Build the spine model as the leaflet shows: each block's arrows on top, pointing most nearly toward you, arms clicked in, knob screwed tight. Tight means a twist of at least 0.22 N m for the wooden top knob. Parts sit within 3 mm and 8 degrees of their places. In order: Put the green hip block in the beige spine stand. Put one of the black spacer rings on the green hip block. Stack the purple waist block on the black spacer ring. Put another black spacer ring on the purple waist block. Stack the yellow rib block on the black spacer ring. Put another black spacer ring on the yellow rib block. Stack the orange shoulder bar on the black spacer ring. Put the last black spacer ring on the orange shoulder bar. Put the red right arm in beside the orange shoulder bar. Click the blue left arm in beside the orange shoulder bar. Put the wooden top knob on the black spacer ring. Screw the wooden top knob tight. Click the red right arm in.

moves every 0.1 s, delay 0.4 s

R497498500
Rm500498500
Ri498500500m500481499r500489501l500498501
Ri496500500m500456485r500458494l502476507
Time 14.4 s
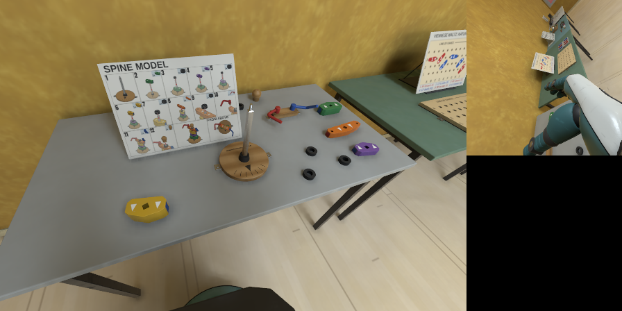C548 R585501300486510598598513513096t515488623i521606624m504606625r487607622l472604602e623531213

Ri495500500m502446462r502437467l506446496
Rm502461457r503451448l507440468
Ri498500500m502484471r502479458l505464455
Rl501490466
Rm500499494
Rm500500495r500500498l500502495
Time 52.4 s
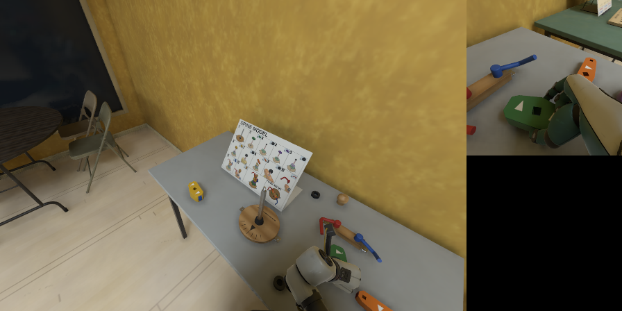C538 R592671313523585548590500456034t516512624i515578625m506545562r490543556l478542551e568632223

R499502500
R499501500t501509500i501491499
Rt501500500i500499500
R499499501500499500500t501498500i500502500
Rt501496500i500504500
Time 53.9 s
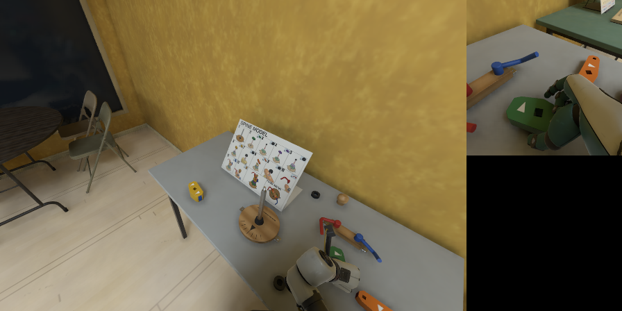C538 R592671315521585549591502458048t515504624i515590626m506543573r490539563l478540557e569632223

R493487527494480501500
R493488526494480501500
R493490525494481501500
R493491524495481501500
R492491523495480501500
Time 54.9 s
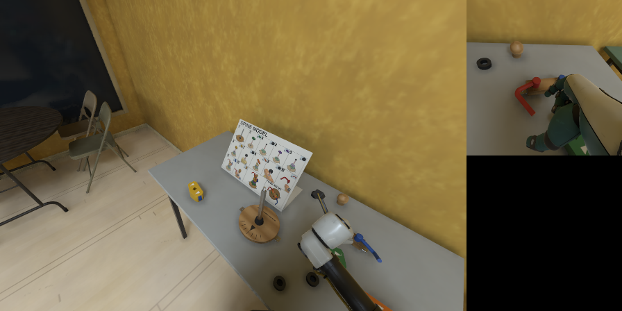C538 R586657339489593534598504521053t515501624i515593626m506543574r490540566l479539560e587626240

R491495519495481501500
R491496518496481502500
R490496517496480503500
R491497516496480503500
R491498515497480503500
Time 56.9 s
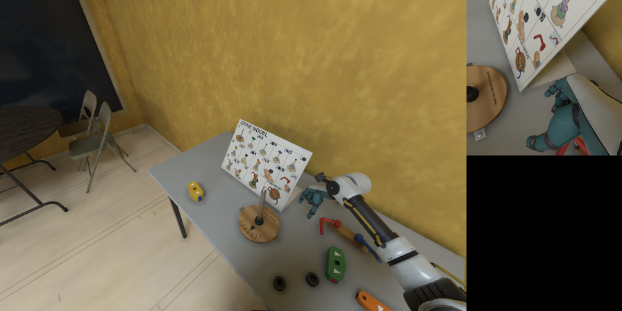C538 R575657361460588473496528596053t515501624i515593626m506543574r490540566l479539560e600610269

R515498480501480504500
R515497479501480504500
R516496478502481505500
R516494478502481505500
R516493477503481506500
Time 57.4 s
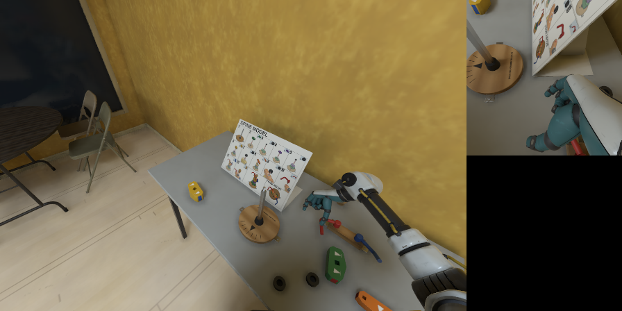C538 R581659353466585459461527588053t515501624i515593626m506543574r490540566l479539560e603605272

R516492477503481506500
R516492477504481507500
R515492477504482508500
R514493477504483508500
R512495477504485507500
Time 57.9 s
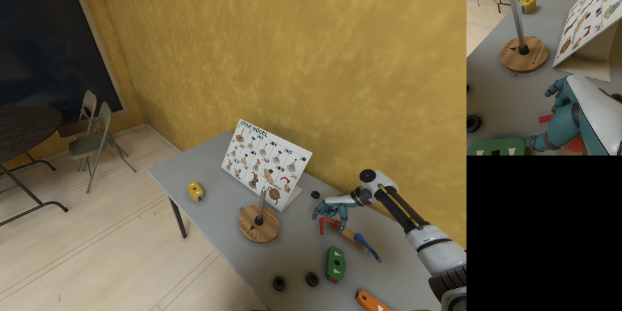C538 R590657342474584452432518571053t515501624i515593626m506543574r490540566l479539560e608599272

R508500479504488506500
R504503482503492504500
R501503489
hold
R499499499500500500500
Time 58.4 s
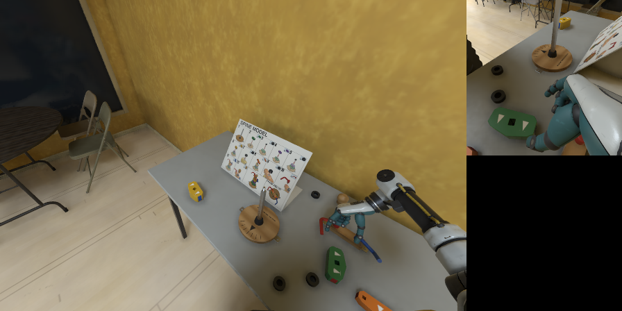C538 R597654331477585452413504548053t515501624i515593626m506543574r490540566l479539560e611594271

hold
hold
R494510493t500503500i500499500
R490523486t500508501i500493501m500500498r500500499l500500499
R488531481t500503500i500499500m500500499r499500500l501500500
R488531482t500507500i500493500m500500499r500500499l500500499
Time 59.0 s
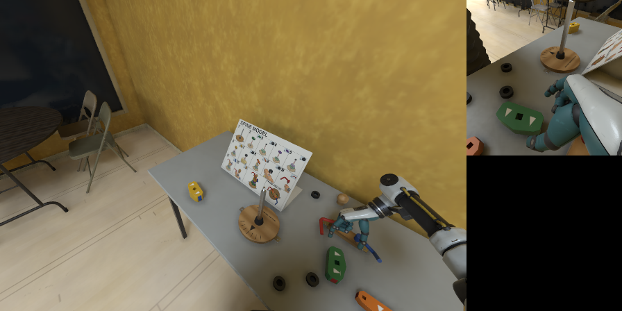C538 R598656327477585452410500544053t515501624i515593626m506543574r490540566l479539560e612592269

R490527483500500500500t500501500i500501500m500500501r500500501l500500501
R492522486t500507500i500494500m500500499r500500498l500500499
R495512492t500508500i500493500m500500501r500500501l500500501
R497504497t500509499i500492499
R499499499500501500500t500499500i500502500r500500501
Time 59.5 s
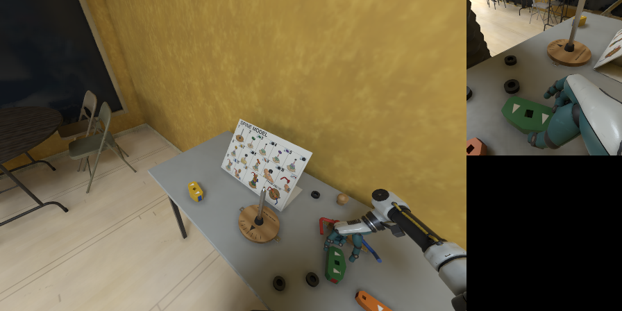C538 R594669321477585452410500544043t515508625i515587626m506544573r490540565l479539559e611597265

Rt500503500i500498500m500500499r500500499l501500499
Rt501509499i501491499m500500497r500500497l501500497
Rt501516498i502484498m500500497
Rm500500497r500500497l501500497
R499491500t500518497i501485498m500500497r500500497
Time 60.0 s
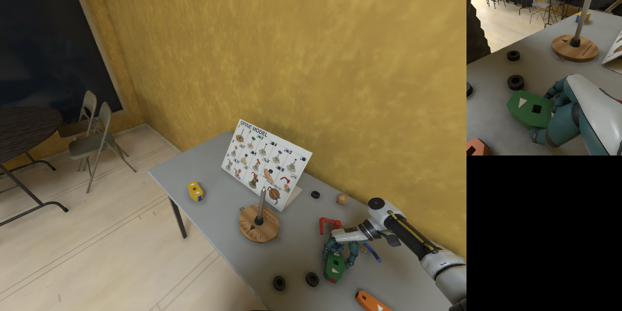C538 R593674318476585453410500544036t515513625i515583626m506543574r490540566l478539560e610600263

R499478500m500500497l501500498
R493465506500503500500m500500497r500500497l500500498
R483460514499510500500i502484498m500500497l500500498
R472461524499516501500
R466466531498519501500m500500497r500501497l500501498
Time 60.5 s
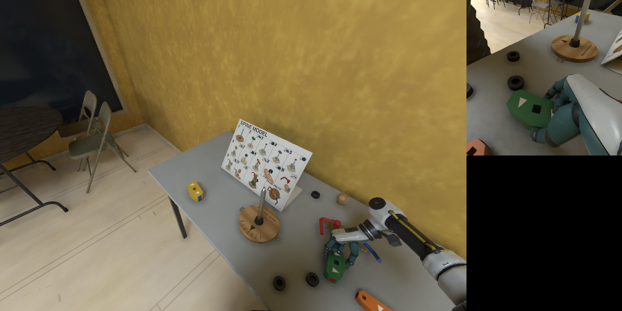C538 R592672318476585453410500545032t515515624i515580625m506544569r490540562l479539556e611599262

R463472534499520501500
R461475536499520501500
R460477536499520502500m500501498r500501499l500501499
R460478536500520502500
R462480534500519501500
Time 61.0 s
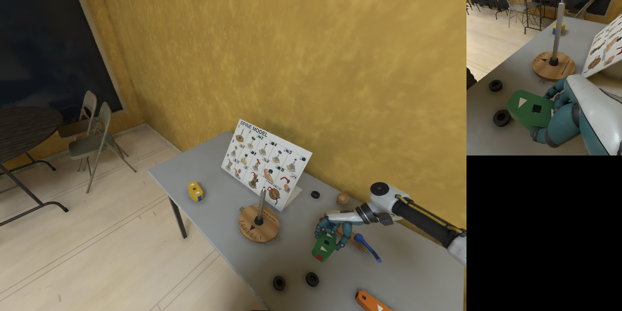C538 R581655329466584457422501563031t515515624i515580626m506544565r490540558l479540553e618583263

R466482530500517501500t502517498r499501499l500501499
R472485525500515501500
R478488519500511501500
R486492512500507500500
R493495505
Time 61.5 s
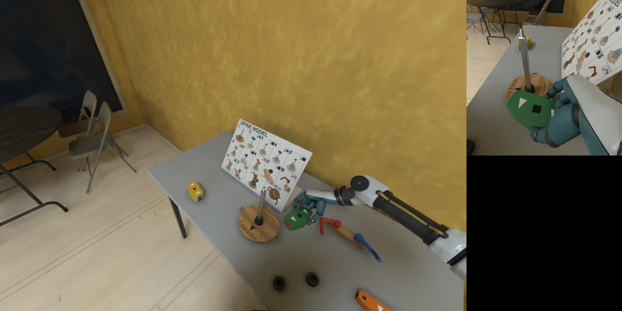C538 R562644346452582469447501585032t515515624i516580626m506545562r490542557l478541551e616588264

R497497501501501500500
R499498500
hold
B499500501
B493499504
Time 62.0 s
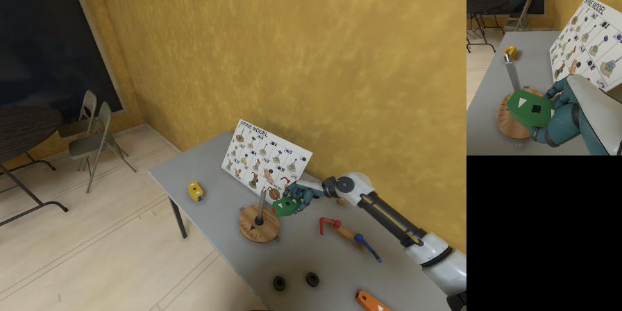C538 R554641354448582476459501591032t515515625i516580626m506545562r490542556l478542551e611598266

B483498511
B470497518
B458496525
B448494530
B441493534
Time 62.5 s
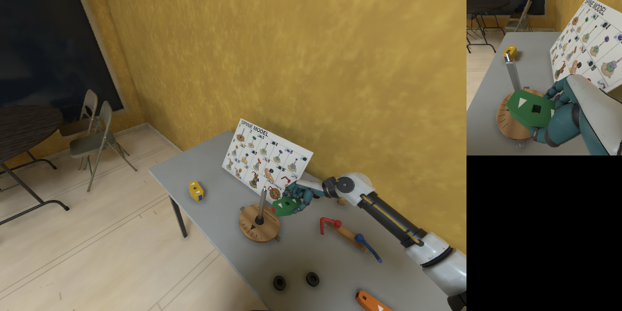C539 R554641353448582476459501591032t515515625i516580626m506545562r490542556l478542551e611598264

B438492536
Rt503517497i501484498r500501500 B437492538
B437492538
B442493535
B448494530
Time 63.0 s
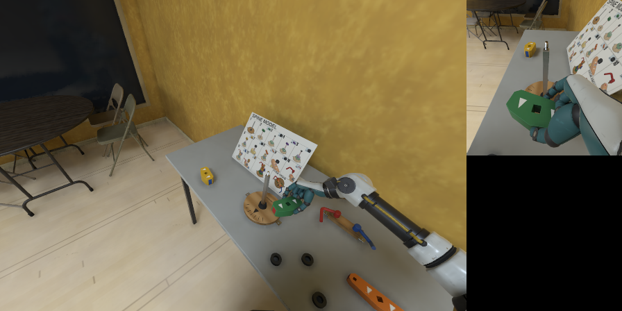C538 R555640353448582477459500591032t515515625i516580626m506545562r490542556l478542551e611597267

B458495525
B469496518
B481498511
hold
hold
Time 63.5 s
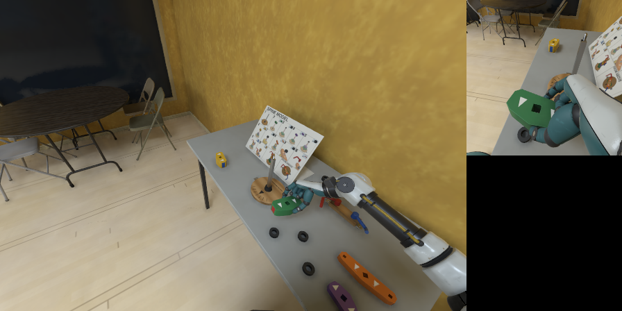C538 R554640354448582477459500591032t517516625i515580626m506545562r490543556l478542551e610598268

Rt500517497
hold
R500498497
hold
hold
